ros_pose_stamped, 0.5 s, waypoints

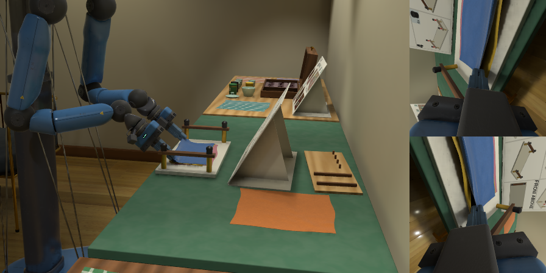R 446 -127 845, 76 5 -64, 64 4 77, 2. L 432 107 845, 77 5 -64, -64 -4 -77, 2. Base. Camera 841 -1682 1338, -17 95 -26, 98 18 2
right_pose: {position: {x: 0.4459, y: -0.1273, z: 0.8454}, orientation: {x: 0.621, y: 0.661, z: 0.307, w: 0.289}}
right_gripper: {position: 0.0019}
left_pose: {position: {x: 0.4321, y: 0.1069, z: 0.8452}, orientation: {x: -0.660, y: 0.620, z: -0.292, w: 0.308}}
left_gripper: {position: 0.0020}
base: {forward: 0.0000, left: 0.0000, turn_left: 0.000}

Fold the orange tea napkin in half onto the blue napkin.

right_pose: {position: {x: 0.4451, y: -0.1272, z: 0.8462}, orientation: {x: 0.621, y: 0.661, z: 0.307, w: 0.290}}
right_gripper: {position: 0.0159}
left_pose: {position: {x: 0.4314, y: 0.1072, z: 0.8460}, orientation: {x: -0.659, y: 0.620, z: -0.292, w: 0.309}}
left_gripper: {position: 0.0160}
base: {forward: 0.0000, left: 0.0001, turn_left: 0.000}
